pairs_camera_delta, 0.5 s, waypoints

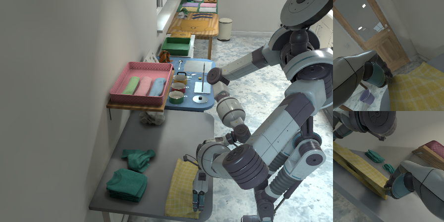R 208 260 1580, -44 74 51, -90 -34 -28, 0, tips 20 50 154, 30 63 155, 6 60 154. L 143 442 1310, -5 97 22, 15 -21 97, 0, tips 21 -50 154, 30 -66 155, 6 -61 154. Base. Camera 1892, -1 -83 -56

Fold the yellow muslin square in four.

R: position x=+7 y=+8 z=+14 rotation rx=+1.0 ry=-2.2 rz=+3.1 thumb thumb_x=+2 thumb_y=+8 thumb_z=-3 index index_x=-1 index_y=-8 index_z=-2 middle middle_x=+1 middle_y=-1 middle_z=-1 | L: position x=+7 y=+10 z=+13 rotation rx=+2.6 ry=+1.5 rz=+0.2 thumb thumb_x=+2 thumb_y=-23 thumb_z=-9 index index_x=-1 index_y=+15 index_z=-6 middle middle_x=+0 middle_y=+5 middle_z=-2 | base forward=+0 left=+0 turn_left=+0.0
